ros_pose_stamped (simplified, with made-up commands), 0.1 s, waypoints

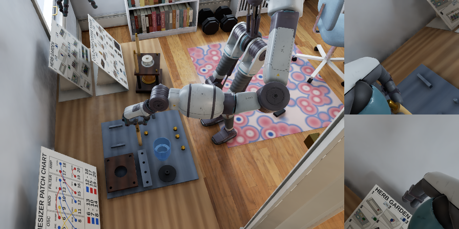R 817 -219 462, 0 0 -100, 100 0 0, 119, tips 21 -14 152, 30 130 154, 6 130 155. L 752 281 120, 4 -1 -100, -92 40 -4, 3, tips 24 -40 132, 27 -73 134, 9 -54 89. Base. Camera 881 1011 1162, -24 -55 -80, -91 41 -1
right_pose: {position: {x: 0.8171, y: -0.2187, z: 0.4625}, orientation: {x: 0.707, y: 0.707, z: -0.002, w: 0.001}}
right_gripper: {position: 0.1190}
right_thumb: {thumb_x: 0.0213, thumb_y: -0.0136, thumb_z: 0.1519}
right_index: {index_x: 0.0299, index_y: 0.1296, index_z: 0.1536}
right_middle: {middle_x: 0.0057, middle_y: 0.1303, middle_z: 0.1545}
left_pose: {position: {x: 0.7515, y: 0.2815, z: 0.1203}, orientation: {x: -0.548, y: 0.836, z: -0.014, w: 0.013}}
left_gripper: {position: 0.0025}
left_thumb: {thumb_x: 0.0242, thumb_y: -0.0402, thumb_z: 0.1319}
left_index: {index_x: 0.0275, index_y: -0.0726, index_z: 0.1344}
left_middle: {middle_x: 0.0087, middle_y: -0.0536, middle_z: 0.0889}
base: {forward: 0.0000, left: 0.0000, turn_left: 0.000}

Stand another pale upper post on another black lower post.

right_pose: {position: {x: 0.8172, y: -0.2190, z: 0.4624}, orientation: {x: 0.707, y: 0.707, z: 0.000, w: 0.000}}
right_thumb: {thumb_x: 0.0212, thumb_y: -0.0135, thumb_z: 0.1519}
right_index: {index_x: 0.0300, index_y: 0.1295, index_z: 0.1536}
right_middle: {middle_x: 0.0057, middle_y: 0.1302, middle_z: 0.1545}
left_pose: {position: {x: 0.7511, y: 0.2815, z: 0.1526}, orientation: {x: -0.548, y: 0.836, z: -0.013, w: 0.012}}
left_gripper: {position: 0.0000}
left_thumb: {thumb_x: 0.0261, thumb_y: -0.0551, thumb_z: 0.1259}
left_index: {index_x: 0.0294, index_y: -0.0576, index_z: 0.1274}
left_middle: {middle_x: 0.0087, middle_y: -0.0539, middle_z: 0.0836}
